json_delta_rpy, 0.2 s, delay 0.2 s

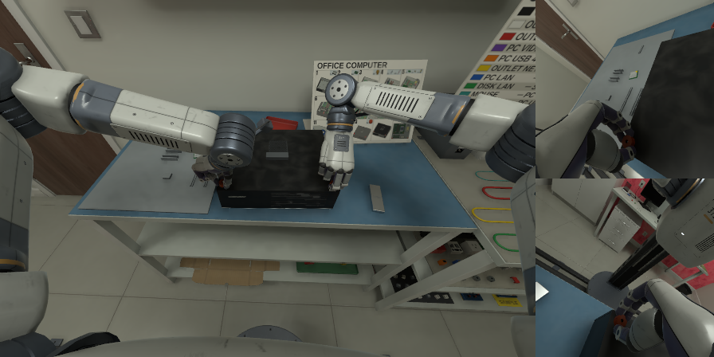R 490 -149 108, 0 1 -100, -100 4 0, 11, tips 15 32 124, 24 59 125, 6 58 125, -10 43 56, -22 42 51. L 471 154 106, -1 -2 -100, -60 -80 2, 11, tips 15 -33 124, 24 -59 125, 6 -59 125, -10 -43 56, -22 -42 50. Base. Head 4 48. Camera 130 6 510, 67 5 -74, 7 -100 0

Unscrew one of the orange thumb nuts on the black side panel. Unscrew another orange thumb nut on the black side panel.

{"right": {"position": {"x": -0.9, "y": 0.3, "z": 0.5}, "rotation": {"roll": 0.1, "pitch": -0.2, "yaw": -19.9}, "grip": 0.19, "thumb": {"thumb_x": 1.2, "thumb_y": -4.6, "thumb_z": 0.1}, "index": {"index_x": 0.0, "index_y": 3.9, "index_z": 0.3}, "middle": {"middle_x": 0.0, "middle_y": 4.7, "middle_z": 0.2}}, "left": {"position": {"x": -0.2, "y": 0.7, "z": 0.4}, "rotation": {"roll": -0.1, "pitch": -0.1, "yaw": -19.6}, "grip": 0.19, "thumb": {"thumb_x": -0.2, "thumb_y": 3.7, "thumb_z": -0.1}, "index": {"index_x": 0.1, "index_y": -4.2, "index_z": 0.2}, "middle": {"middle_x": 0.1, "middle_y": -4.0, "middle_z": 0.5}}}
